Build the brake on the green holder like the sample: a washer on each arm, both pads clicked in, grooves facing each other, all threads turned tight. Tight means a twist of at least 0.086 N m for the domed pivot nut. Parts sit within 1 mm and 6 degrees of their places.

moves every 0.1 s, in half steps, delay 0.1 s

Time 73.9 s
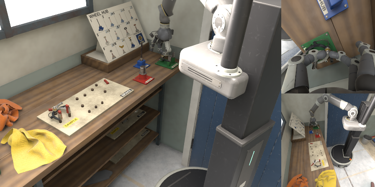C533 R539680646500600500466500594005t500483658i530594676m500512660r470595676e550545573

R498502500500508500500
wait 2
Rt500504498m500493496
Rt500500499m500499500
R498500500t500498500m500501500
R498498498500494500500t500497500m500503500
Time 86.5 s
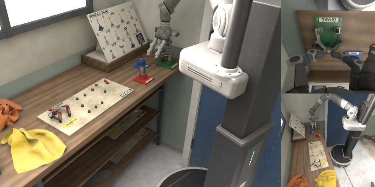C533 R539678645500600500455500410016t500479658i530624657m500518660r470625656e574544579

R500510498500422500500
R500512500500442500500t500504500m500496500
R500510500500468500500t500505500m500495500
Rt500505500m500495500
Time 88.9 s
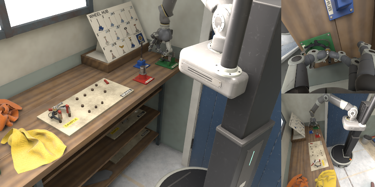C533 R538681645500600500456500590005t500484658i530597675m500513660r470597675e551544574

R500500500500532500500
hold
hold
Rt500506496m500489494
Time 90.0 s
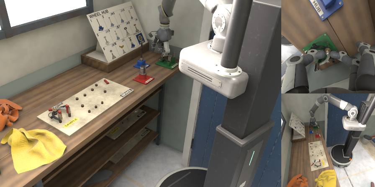C533 R538681645500600500469500595014t500479658i530596675m500517660r470596675e550545574

Ri500517491r500520488
Ri500516490r500519488
R502498498500496500500i500515489r500515489
R503490495500474500500i500512491
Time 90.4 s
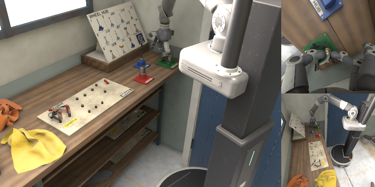C533 R539681645500600500468500595016t500479658i530615664m500518660r470618662e550544573

R503484495500448500500i500509493r500506495
R502486498500424500500i500505496
R502494500500408500500
R500496502500402500500
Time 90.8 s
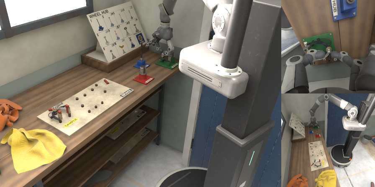C533 R539678645500600500423500564016t500479658i530624658m500518660r470624657e556541574

R500498502500400500500
R500500502500400500500
R502500502500400500500
R502500502500400500500
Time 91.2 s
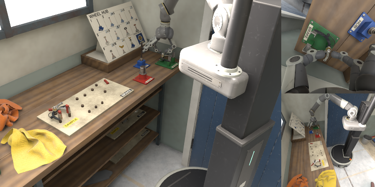C533 R539678645500600500400500500016t500479658i530624657m500518660r470624657e562541576

R500500502500400500500
R498500500500400500500
R498502500500400500500
R497506496500404500500
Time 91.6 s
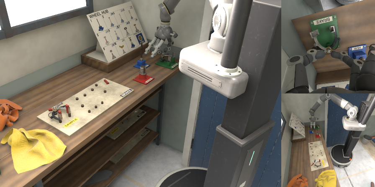C533 R539678645500600500429500429016t500479658i530624657m500518660r470624657e570543578

R497510496500410500500
R497510496500426500500
R500510498500448500500t500504500m500496500
R500508500500472500500t500505500m500495500
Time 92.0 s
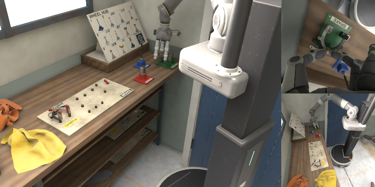C533 R539680645500600500485500401015t500479658i530624657m500518660r470624657e575545580

R500506500t500505500m500495500
Rt500499500m500495500
Rm500498500
Rt500502498i500499501m500495497r500499501
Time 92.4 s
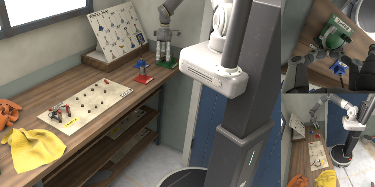C533 R539681645500600500493500400008t500481658i530624657m500513660r470624657e576546580

R500502500500506500500i500495504r500495504
R500502500500528500500t500504499i500493506r500493506
R500500500500552500500t500504499i500493506m500496498r500493506
R500500500500574500500i500494504r500494505e472492493
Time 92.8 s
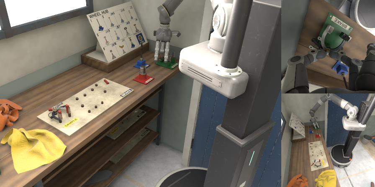C533 R538681645500600500472500404007t500482658i530618662m500513660r470618662e574546580

R500502500500592500500t500504498i500496503m500495498r500495503
R500502500500600500500t500504498i500496503m500494497r500497502
R500502500500600500500t500505498i500495503m500493497r500496503
R500502500500600500500i500494504m500492496r500495504
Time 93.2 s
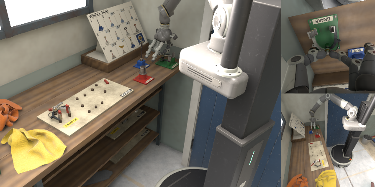C533 R538681645500600500414500449007t500482658i530613666m500513660r470613666e567544578

R500502500500600500500t500506497i500494503r500494504
R500502500500600500500i500495503m500491496
R502502500500600500500i500495503m500490495r500497502
R502502500500602500500t500507496i500495503m500489494r500496502
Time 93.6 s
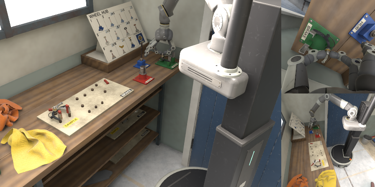C533 R538681645500600500401500515007t500482658i530606670m500513660r470607670e562544577

R502502500498600500500i500495503m500488494r500496502
R502502500498596500500t500508496i500495503r500496502
R502502500500590500500i500495503m500487493r500494503
R502502498500574500500i500495502r500494503
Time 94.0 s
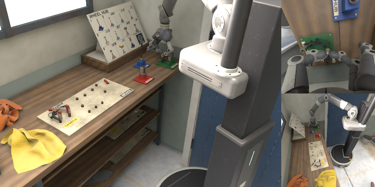C533 R538681645499600500439500579007t500483658i530601674m500513660r470603672e555544575

R502502498500554500500t500508495i500496502r500494503
R502502498500530500500
Ri500498501r500497501
hold
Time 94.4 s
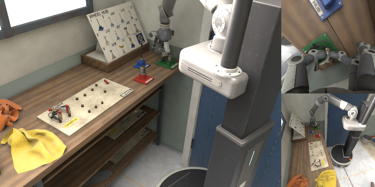C533 R538681646499600500470499595007t500483658i530596676m500513660r470596676e550544574

hold
Rt500504498m500493497
Rt500500501i500501500m500499500r500501500
Rt500498500m500501500
Rt500497500m500503500
Rt500495500m500504500
R500500500t500497500
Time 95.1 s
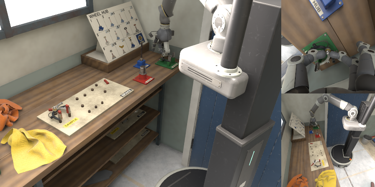C533 R539681645499600500470500595012t500480658i530596676m500516660r470596676e551544574

Rm500503500
Ri500509495r500509495
Ri500516491r500517490
Ri500517490r500517490
R500494498500486500500i500516489r500516489
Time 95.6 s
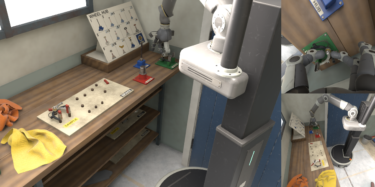C533 R539681645499600500469500595016t500479658i530607670m500519660r470607670e551544574

R501486496500460500500t500501500i500513490r500513491
R503484495500436500500i500510492r500510492
R504490497500416498500i500506495
R502496502500404500500
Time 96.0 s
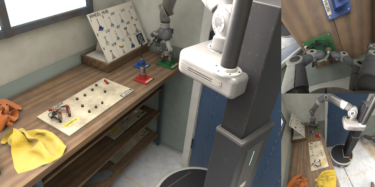C533 R539678645500600500437500577016t500479658i530623659m500519660r470623659e555541574

R501498504500400500500i500501499
R500498502500400500500
R502500500500400500500
R502500502500400500500
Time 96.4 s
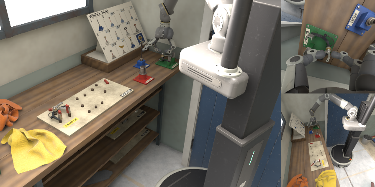C533 R539678645500600500401500510016t500479658i530623658m500519660r470624657e563542577

R500500502500400500500i500502498
R500500502500400500500
R498500500500400500500e524506506
R498504498500402500500
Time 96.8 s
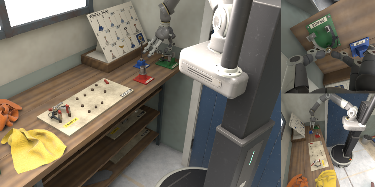C533 R539678645500600500417500445016t500479658i530623659m500519660r470624657e569543578

R495508497500406500500
R499512496500418500500
R500512498500436500500
R500508500500458500500t500505500i500502498m500495500
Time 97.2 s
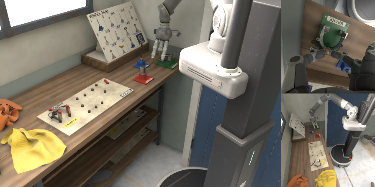C533 R539680645500600500479500402016t500479658i530623659m500519660r470624657e575546580

R498506500
R500504500500498502500m500495500
Rt500499500m500495500
R500502498500500500500m500498500
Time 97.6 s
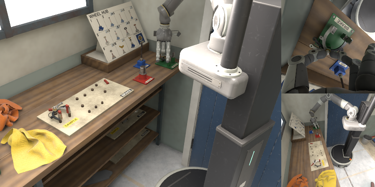C533 R539681645499600500492500400008t500483658i530622659m500514660r470624657e576546580

R500502498t500502498i500502498m500496497r500499501
R500502500500514500500t500503498i500499500r500495504
R500500500500540500500t500504498i500498501m500496498r500493506
R500500500500566500500i500499501r500493506
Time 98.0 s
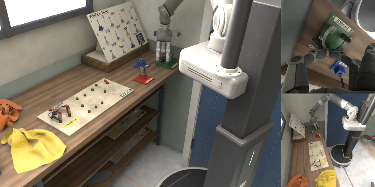C533 R539681645499600500484500401007t500482657i530619662m500513659r470621660e574546580

R500500500500586500500i500501500m500495498r500493505
R498500500500596500500t500504499i500501499m500495498r500494504
R498500500500598500500t500505498i500499501m500494497r500495504
R500500500500600500500i500495503m500493497r500494504
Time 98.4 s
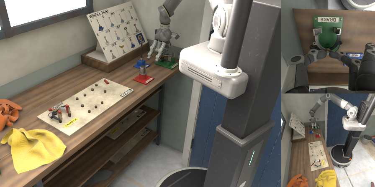C533 R538681645500600500426500433006t500483657i530617663m500513659r470613666e568544579

R500502500498602500500t500506497i500495504m500492496r500493504
R500502500498600500500i500495503m500491495r500496503
R500502500500600500500i500494504m500490495r500495503
R500502500500600500500t500507497i500496502m500489495r500494503
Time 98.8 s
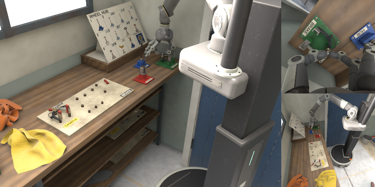C533 R538681645499600500400499496006t500484657i530613667m500513660r470607670e563544577

R500502502500600500500i500494504m500488494r500497502
R502502500500598500500t500508496i500493504r500496502
R502502500500594500500i500493504m500487493r500495502
R502502500500582500500
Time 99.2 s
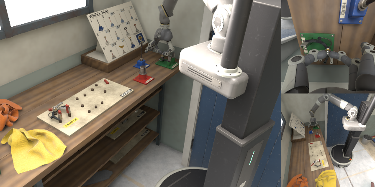C533 R538681645499600500426499567005t500484658i530605671m500513660r470603673e556544575

R502502500500566500500i500495502r500495502
R502502500498542500500
R502502500498516498500i500495502
R502502500500502498500
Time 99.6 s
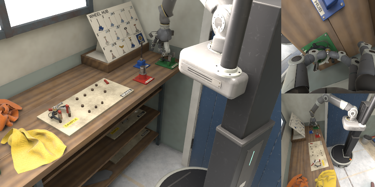C533 R538681645499600500469500595005t500484658i530598675m500513660r470596675e551545574

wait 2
Rt500504498m500493497
Rt500500501i500501500m500499500
Rt500498500m500501500
Rt500497500m500503500
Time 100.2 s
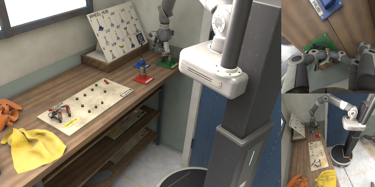C533 R538681645500600500470500595006t500484658i530597675m500513660r470596676e550545574

Rt500495500m500504500
Ri500499500m500504500
Rt500498500
Ri500513492r500514493
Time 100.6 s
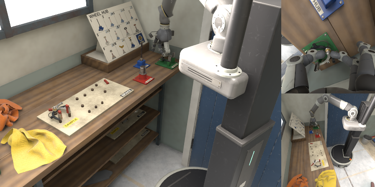C533 R539681645500600500469500595015t500479658i530596676m500518660r470596676e551545574

Ri500519489r500520488
R500498500i500520488r500519488
R500492498500486500500i500516489r500515489
R501486496500460500500i500510492r500510492
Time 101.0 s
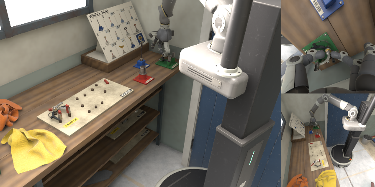C533 R539681645500600500465500594015t500479658i530618663m500518660r470617663e551544574

R503486495500436500500i500506495r500507494
R504490497500416500500i500503497r500504497e525488505
R502494502500404500500i500502498r500503498e528494507
R500498502500400500500
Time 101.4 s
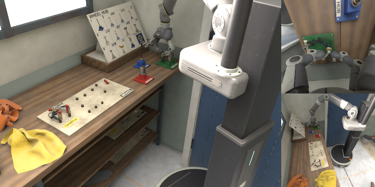C533 R539678645500600500417500556015t500479658i530624658m500518660r470625657e557541575

R500500502500400500500
R502500502500400500500
R502500502500400500500
R502500502500400500500
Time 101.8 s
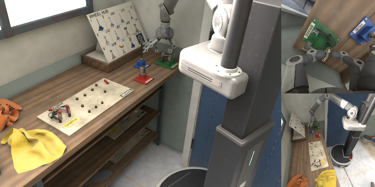C533 R539678645500600500402500481015t500479658i530624657m500518660r470625657e565542577

R500500502500400500500
R498500500500400500500
R496502499500402500500
R497508496500406500500
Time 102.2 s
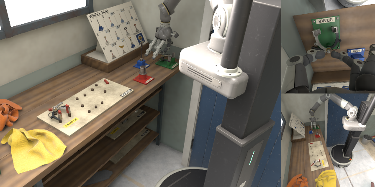C533 R539678645500600500444500417015t500479658i530625657m500518660r470625657e572543579

R499512496500418500500
R500512498500436500500
R498508498500458500500t500505500m500495500
R500506500
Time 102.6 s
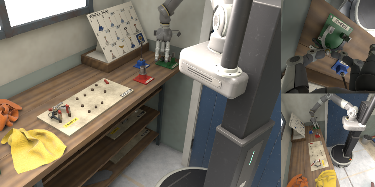C533 R539681645500600500491500400014t500480658i530625657m500517660r470625657e575546580

R500504500t500505500m500495500
Rt500499500m500495500
Rt500499500m500499500
R500502498500500500500t500502498i500497503m500495497r500498502
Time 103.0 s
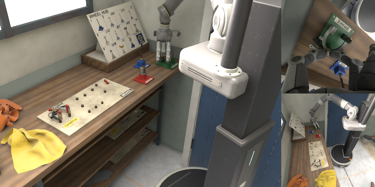C533 R539681645500600500492500400008t500482658i530625657m500513661r470625657e575546580

R500502500500514500500i500495505m500496497r500496503
R500502500500540500500t500504499i500493506m500496498r500495504
R500502500500566500500t500504499m500495498r500496504
R500502500500586500500i500497502r500493506
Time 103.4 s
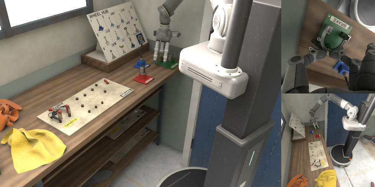C533 R539681645500600500464500407007t500482658i530618663m500513660r470620661e573546580

R500502500500596500500t500504498i500496503m500494497r500492506
R500502500500600500500t500505498i500494504m500493497r500495504
R500502500500600500500i500493505m500492496r500497502
R500502500498602500500t500506497i500493504m500491495r500496502
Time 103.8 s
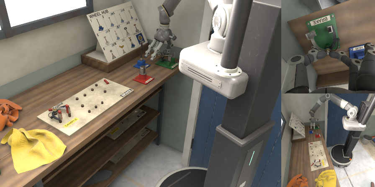C533 R538681645500600500410500457007t500482658i530612667m500513660r470614666e567544578

R500502500498602500500i500493504m500490495
R500502500500600500500i500493504r500495503
R502502500500602500500t500507497i500494503m500489494r500492505
R502502500500602500500t500507496i500495503m500488493r500492505
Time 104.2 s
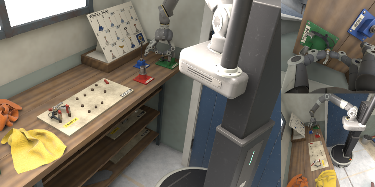C533 R538681645500600500406500534007t500483658i530604671m500513660r470607670e560544576

R502502500500598500500i500495503m500487493r500493504e459502490
R502502500500594500500t500508496i500495503r500495503
R502502500500582500500i500495503m500486492r500495502
R502502500500564500500
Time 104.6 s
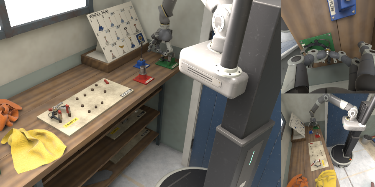C533 R538681645499600500452500588007t500483658i530598675m500513660r470599674e552544574

R502502500500542500500i500497501r500497501
Rr500497501
R502502498500502498500
hold
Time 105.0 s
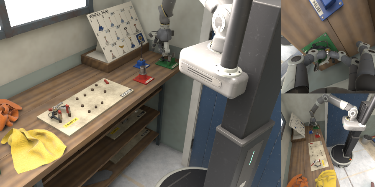C533 R538681645500600500469500595007t500483658i530595676m500514660r470595676e550545573

R502502498500500500500
Rt500504498m500493496
Rt500499500m500499500r500501500
Rt500498500m500501500
Rt500497500m500503500
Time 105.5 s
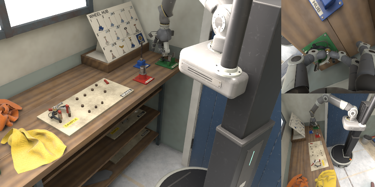C533 R538681645500600500470500595007t500483658i530595676m500514660r470595676e550545573

Rt500496500m500504500r500499500
Rr500499500
Rm500503500
Ri500505498r500506497
Ri500517491m500501500r500515492
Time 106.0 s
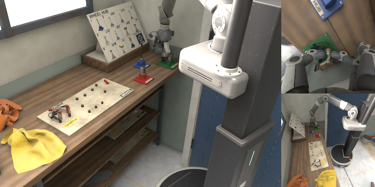C533 R539681645500600500470500595016t500479658i530595676m500518660r470595676e550545574

R500498502i500520488r500517491
R502492500500484500500i500518488r500520487
R503486495500460500500i500514490r500516489
R503486495500434500500t500501500i500510493r500511491
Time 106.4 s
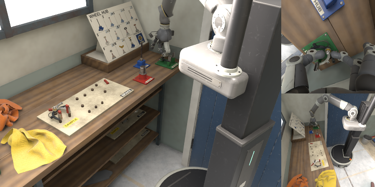C533 R539680645500600500461500592017t500479658i530616664m500519660r470616664e552543574

R502490498500412500500
R500494502500402500500i500502498r500503498
R500498502500400500500
R500500502500398500500
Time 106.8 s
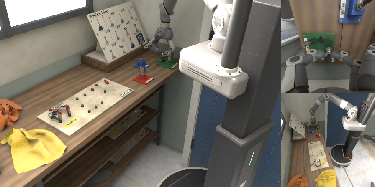C533 R539678645500600500416500555016t500479658i530623659m500519660r470623658e557541575

R502500502500398500500i500503497
R502500502500398500500
R500500502500398500500
R498502502500400500500i500504496
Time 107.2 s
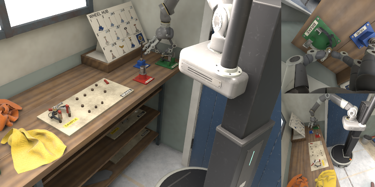C533 R539678645500600500405500468016t500480658i530622659m500519660r470625657e567542578

R498508500500404500500
R498512498500416500500
R497510496500436500500
R497508496500458500500t500505500i500503498m500495500
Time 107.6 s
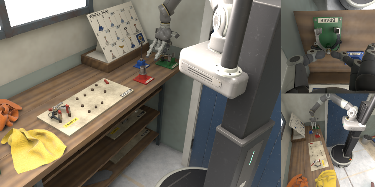C533 R539680645500600500447500415016t500480658i530622659m500519660r470625657e572545579

R497508496
Rm500495500
Rt500499500m500495500
R500502498500500500500t500498500m500495500
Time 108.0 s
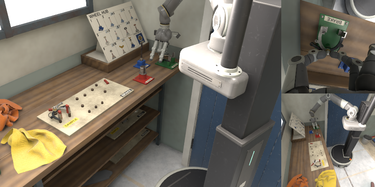C533 R539681645500600500458500409007t500483658i530624657m500514660r470625657e573546580

Rt500500499m500498498
R500500500500514500500t500505498i500495504m500494496r500495504
R500500502500540500500t500508496i500493506m500490493r500493506
R500500502500566500500t500508496i500492506r500493506
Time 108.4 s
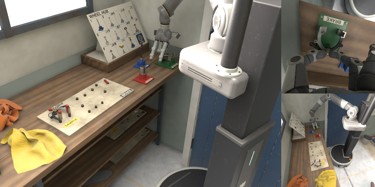C533 R539681645500600500451500413006t500482657i530622659m500512660r470622659e572545580

R500500500500588500500t500509496i500492506m500488493r500492506
R500500500500598500500i500492506r500492506
R500500502500600500500i500492505r500492506
R500502502500602500500i500492505m500487493r500492505
